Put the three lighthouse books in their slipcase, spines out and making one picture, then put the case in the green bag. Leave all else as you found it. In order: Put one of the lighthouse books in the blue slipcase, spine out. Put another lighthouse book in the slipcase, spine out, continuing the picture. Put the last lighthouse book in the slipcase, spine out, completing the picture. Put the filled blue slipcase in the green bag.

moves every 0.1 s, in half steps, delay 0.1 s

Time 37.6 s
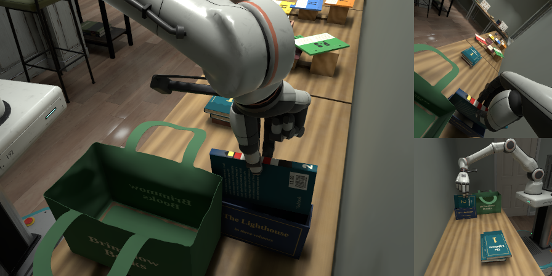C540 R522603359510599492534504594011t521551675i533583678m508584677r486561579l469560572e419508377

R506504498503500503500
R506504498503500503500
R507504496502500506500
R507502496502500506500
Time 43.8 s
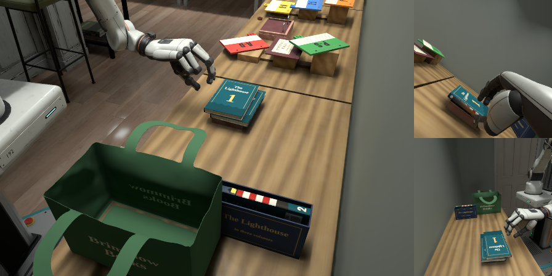C540 R495633483558578476574437475037t521537677i534596678m509596678r486557594l469555585e402511460

hold
R501500502
R502498499500500500500
hold
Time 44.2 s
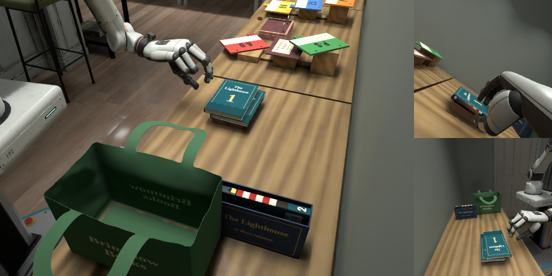C540 R494634486560577476571436472037t521537677i534596678m509596678r486557594l469555585e402515465

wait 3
R500500497
R502500496
hold
hold
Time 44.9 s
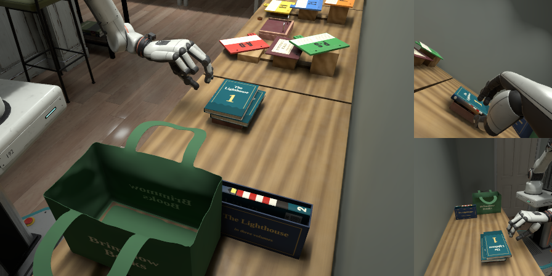C540 R494635486560576476571436473037t521537677i534596678m509596678r486557594l469555585e402516465

hold
R499502498499500496500
R499510498495500488500
R500520500493502480500
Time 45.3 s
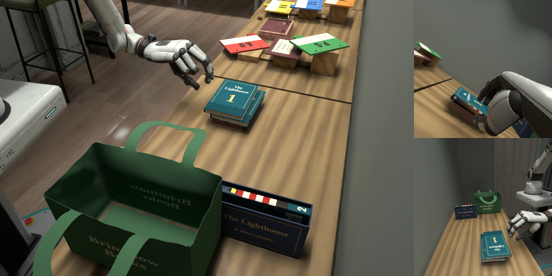C540 R494635486561575475570434473037t521537677i534596678m509596678r486557594l469555585e402516465

R500528500489502472500
R506532498488502468500
R512534495488500468500
R521532490489500472500
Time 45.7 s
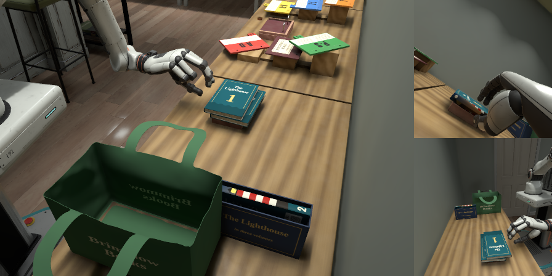C540 R496640485575559469555419478037t521537677i534596678m509596678r486557594l469555585e406531473

R528526486492500478500
R535514485497500487500
R537504484
R532498485
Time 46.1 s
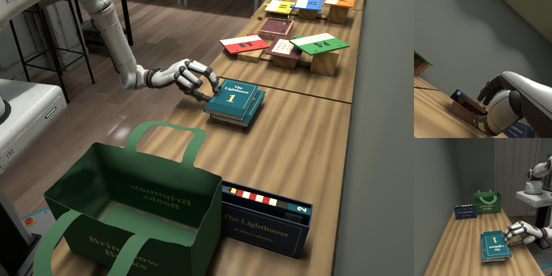C540 R503644483581547466544412482037t521537677i534596678m509596678r486557594l469555585e412546476

R525498486t500504500i500497500m500498500
R515498492t500506500i500495500m500496500
R506498495t500506500m500496500
Rt500505500i500495500m500495500
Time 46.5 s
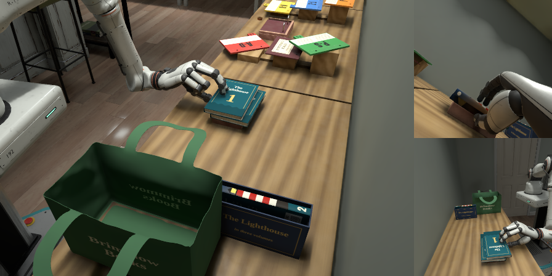C540 R508645481581547466544412482030t521541677i534592678m509593678r486557594l469555585e415547473

R499498498t500505500i500495500m500495500
R499498498t500505500i500495500m500495500
Rt500505500i499500500m500501500
Rt500501500i499498500m500499500
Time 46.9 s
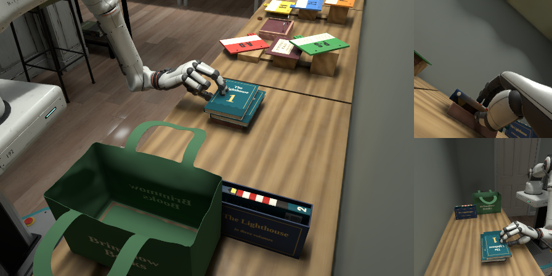C540 R508644480582547467544412482021t522547677i534588679m509589678r486557594l469555585e416547473

Rt501513496i499492498m499493498r500501498l501500498
Rt502525490i498485495m499486494r500500496l501501496
Rt504534486i497481493m499482492r500500496
Rr500500496l501501496
R499500498t503532487r500500496l501501496
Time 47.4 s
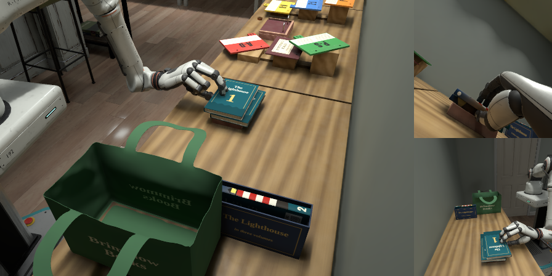C540 R508644480582546466543411482016t522550676i534587678m509588678r486557590l470556581e416547473

R499490498501500504500r499500496
R500468497502500509500m499482492r499501496l500501497
R500444497504500510500r500501496l500501497
R499424498505500512500
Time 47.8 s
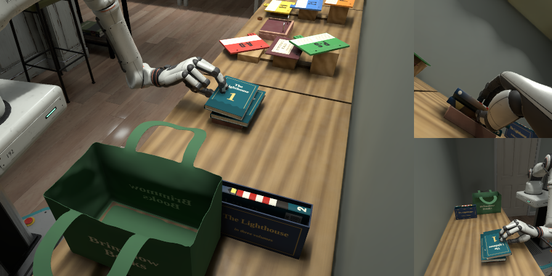C540 R509640480581549467545413482013t521552675i534587678m509587678r486557585l470558577e415544472

R505414485500496516500t504528489i497482493r500501497l500501497
R514416458494492524500
R523428438488488529500t503525490i497482493r499502498l500501498
R523442432487486530500
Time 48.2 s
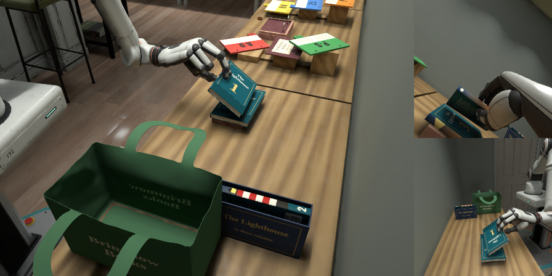C540 R510624475574560469558420486011t521554674i533586678m509586678r486558581l469559573e411522463

R522454431488484532500
R519460433489482530500r500502499l500500499
R517460432488482529500
R515462432488482529500
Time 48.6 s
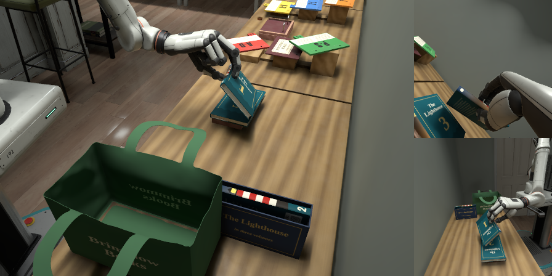C540 R515616461562573471577436501011t521554674i533586678m509586678r486560580l469559572e407502443

R515460429488480529500
R515456423488480529500
R517454416490480528500
R518452408490480528500
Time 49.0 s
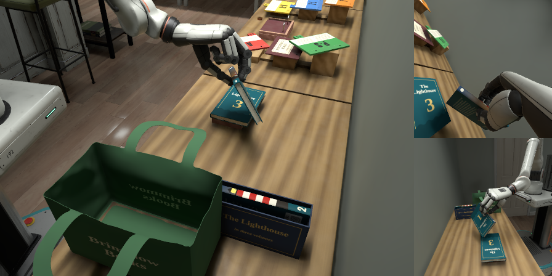C540 R517609445547583471588456518011t521554674i533586678m509586678r486561580l469559572e399490425

R516452403491478526500
R515450402493478525500
R512458413496482522500
R506470439499488514500
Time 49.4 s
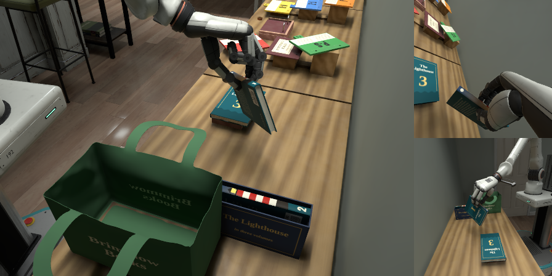C540 R520600424534590472591477535011t521554674i533586678m509586678r486561580l469559572e390485412

R503480460499492508500t503525491m499483491
R502482466497492505500
R504484468497492505500
R501484465498492507500
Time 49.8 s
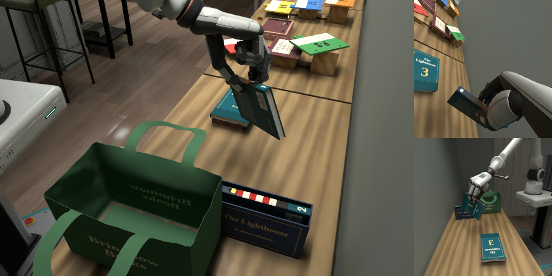C540 R521597415530592474589483543011t521554675i533586678m509586677r486561580l469559572e388484408

R500484455498492510500
R503476436498484513500
R503474421500478516500
R505472411500472516500
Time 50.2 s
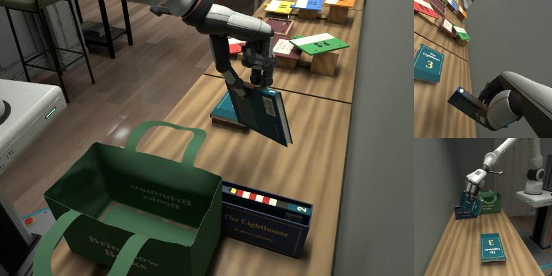C540 R522593404524594475585492552011t521553675i533586678m509586677r486561580l469559572e389484405

R503474407500468516500
R504476404502466514500
R502480405502466514500
R499486405501466513500
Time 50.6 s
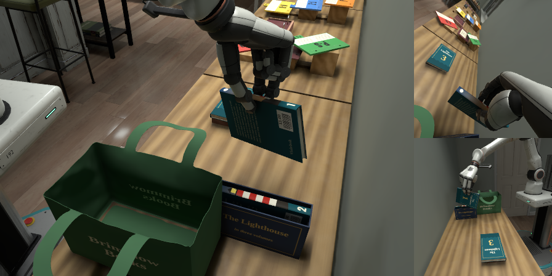C540 R522589384519597482570500571011t521553675i533586678m509586677r486561580l469559572e396487397

R498492406502464511500
R499498405502464511500
R501504404502464511500
R501514422501470510500
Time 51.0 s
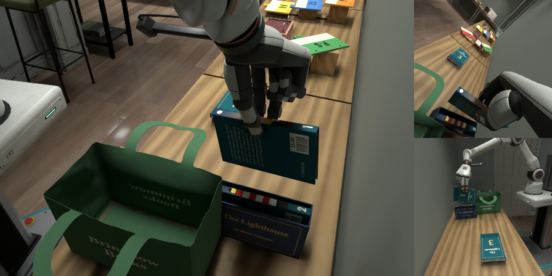C540 R522588364514598488548504587011t521553675i533586678m509586677r486561580l469559572e408496385

R501522443501478507500
R500516473498488504500
R499506490498496501500
hold
